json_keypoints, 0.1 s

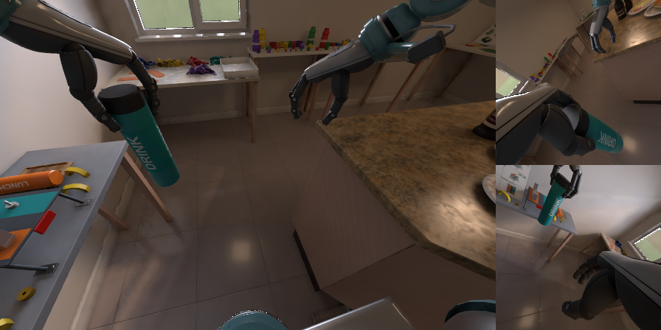R 469 -239 1091, 0 0 -100, 71 71 0, 46, tips 15 17 124, 24 77 125, 7 77 125. L 469 100 1141, 0 0 -100, -71 71 0, 48, tips 14 -14 124, 23 -76 126, 6 -77 125. Base. Head -14 46. Camera 182 -20 1276, 67 -17 -72, -25 -97 0
{"right": {"points": [469.9, -239.6, 1211.1, 446.2, -262.7, 1091.1, 492.8, -216.2, 1091.0], "thumb": [15.1, 16.5, 124.2], "index": [23.8, 77.5, 125.2], "middle": [6.6, 77.4, 125.5]}, "left": {"points": [469.2, 100.2, 1260.8, 445.1, 124.1, 1140.8, 492.8, 76.4, 1140.7], "thumb": [14.4, -13.6, 124.3], "index": [23.0, -75.5, 125.5], "middle": [5.9, -76.8, 125.2]}, "base": [0.0, 0.0, 0.000], "head": [-0.250, 0.801]}

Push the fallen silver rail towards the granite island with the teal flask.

{"right": {"points": [470.2, -239.8, 1210.9, 446.5, -262.8, 1091.0, 493.0, -216.4, 1090.9], "thumb": [15.3, 17.0, 124.5], "middle": [6.7, 77.6, 125.5]}, "left": {"points": [469.5, 100.0, 1262.0, 450.5, 118.8, 1142.0, 488.0, 81.3, 1141.9], "thumb": [17.2, -51.4, 113.5], "index": [21.1, -55.5, 120.6], "middle": [5.5, -58.4, 119.8]}, "base": [-46.5, -1.5, 0.000], "head": [-0.251, 0.800]}
